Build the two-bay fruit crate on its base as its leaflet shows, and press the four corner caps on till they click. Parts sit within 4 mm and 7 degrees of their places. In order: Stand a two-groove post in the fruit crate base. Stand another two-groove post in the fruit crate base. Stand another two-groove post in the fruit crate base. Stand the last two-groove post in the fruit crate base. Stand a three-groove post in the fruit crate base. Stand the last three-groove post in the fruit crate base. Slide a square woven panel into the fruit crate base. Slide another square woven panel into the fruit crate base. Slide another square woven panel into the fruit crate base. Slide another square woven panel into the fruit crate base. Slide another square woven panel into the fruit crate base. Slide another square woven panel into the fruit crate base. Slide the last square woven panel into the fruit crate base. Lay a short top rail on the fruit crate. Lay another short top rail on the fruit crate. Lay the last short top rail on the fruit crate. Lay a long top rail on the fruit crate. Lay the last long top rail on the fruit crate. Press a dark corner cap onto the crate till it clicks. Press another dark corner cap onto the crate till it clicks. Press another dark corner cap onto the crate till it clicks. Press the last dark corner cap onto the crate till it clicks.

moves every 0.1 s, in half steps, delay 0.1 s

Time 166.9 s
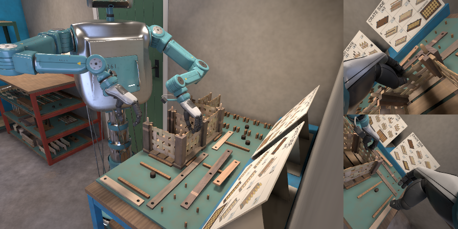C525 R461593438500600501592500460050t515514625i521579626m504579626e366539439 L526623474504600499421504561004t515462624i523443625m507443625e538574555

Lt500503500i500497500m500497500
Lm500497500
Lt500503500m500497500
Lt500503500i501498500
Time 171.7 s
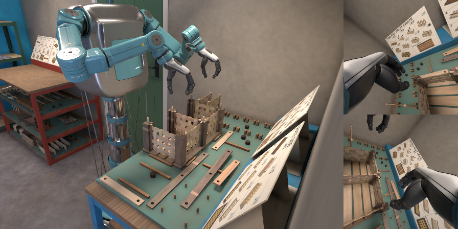C525 R511574470499600500600501508050t515514625i521579626m504579626e422541432 L551574533504600501401504516026t515474624i524433625m506432625e518562598

B500499549
B500500538
B500500525
B500500512
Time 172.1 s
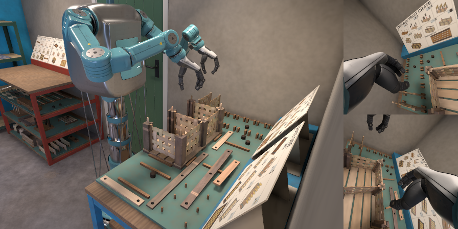C525 R521574483499600500598500522050t515514625i521579626m504579626e440541434 L552574551504600502400504503026t515474624i524433625m506432625e510562612

hold
hold
hold
hold
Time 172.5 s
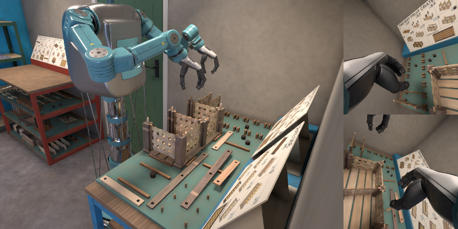C525 R522574484500600500597500523050t515514625i521579626m504579626e443541434 L552574552504600502400504502026t515474624i524433625m506432625e509562614

L507498513500502500500
L515502526500506500500
L523526545499516502500
L531552556499528502500
